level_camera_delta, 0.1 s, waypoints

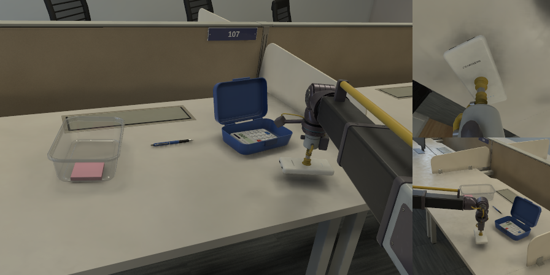R 312 496 880, 0 100 0, 14 0 99, 0. Camera 544, 3 44 90, 100 -7 0

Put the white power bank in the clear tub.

R500486500500500500500
